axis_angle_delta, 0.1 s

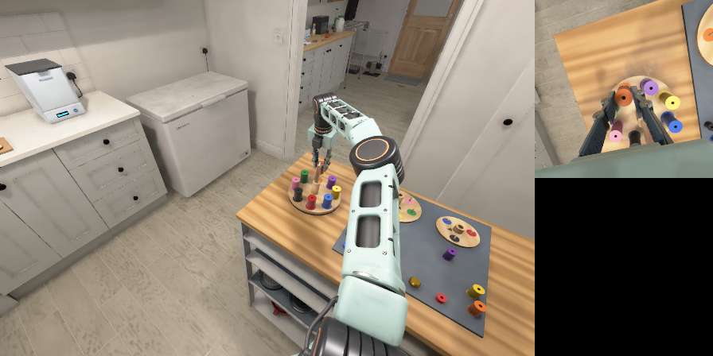R 700 -288 990, 10 -15 -98, -79 -61 1, 32. Base. Camera 2 114 1582, 73 -18 -65, -24 -97 0

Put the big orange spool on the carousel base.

position: -0.1 0.0 -0.5; gripper: 2.7
base: 0.0 0.0 0.0
